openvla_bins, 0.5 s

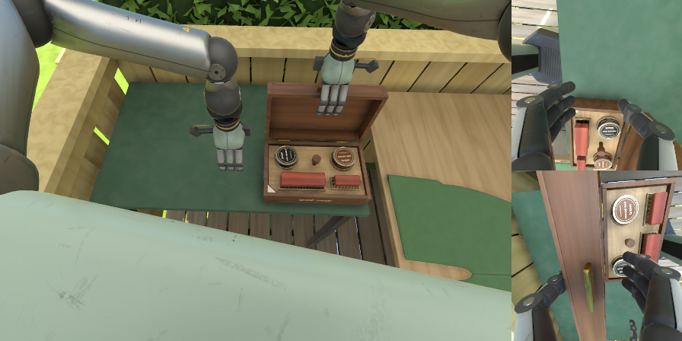R 200 -208 709, 0 45 89, -2 89 -45, 79, tips 0 -50 145, 23 47 147, 0 47 147, -23 47 147. L -65 -49 716, 1 44 90, 3 -90 44, 63, tips 0 41 144, 23 -40 146, 0 -40 146, -23 -40 147. Base. Head 12 64. Camera 796, 0 -44 -90

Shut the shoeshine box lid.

126 208 106 141 128 127 157 128 129 128 128 128 128 128 128 128 128 128 128 128 128 128 128 128 128 130 128 128 128 128 128 128 128 128 128 128 128 128 128 128 128 128 128
